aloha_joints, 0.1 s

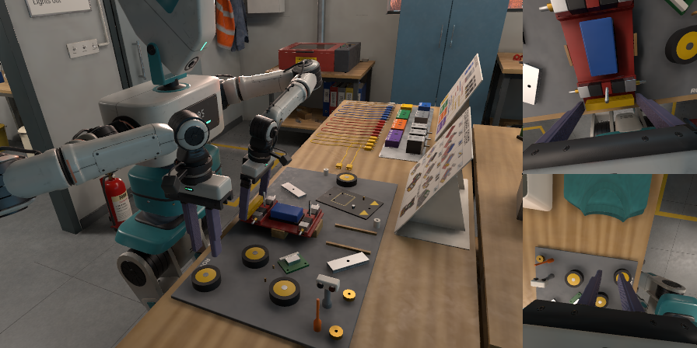R joints 130 70 -113 126 -71 94 -36, 340 -295 177, 0 0 -100, -100 0 0, 37. L joints 102 23 -106 124 104 -73 -84, 264 58 57, -19 0 -98, 0 -100 0, 122. Torso joints 371. Base. Camera 732 -789 658, -41 79 -46, 90 43 -5
[1.778, 0.406, -1.852, 2.167, 1.815, -1.280, -1.472, 0.95, 2.264, 1.224, -1.976, 2.205, -1.242, 1.640, -0.625, 0.29, 0.371, 0.000, 0.000, 0.000]

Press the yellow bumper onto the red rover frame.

[1.778, 0.407, -1.852, 2.166, 1.817, -1.281, -1.474, 0.96, 2.263, 1.224, -1.977, 2.205, -1.243, 1.639, -0.625, 0.29, 0.371, 0.000, 0.000, 0.000]
